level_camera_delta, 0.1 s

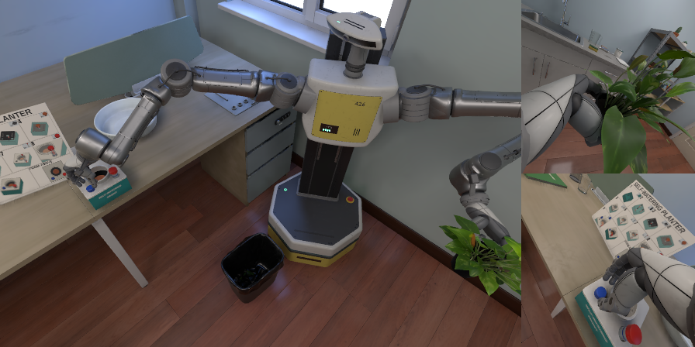R -609 816 665, 0 100 -1, -96 0 26, 36, tips 14 24 134, 25 77 135, 7 77 135, -11 43 71. L 551 700 332, -59 43 -68, -76 0 65, 71, tips 12 -8 134, 25 -100 137, 8 -92 135, -11 -47 60. Base. Camera 1681, 1 75 66, 100 -1 0

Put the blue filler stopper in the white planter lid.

R500497500500500500501t500500500i500500500m500500500r500500499 L500500500500500500485t494484499i500500500m500514498r500500500 B500500500
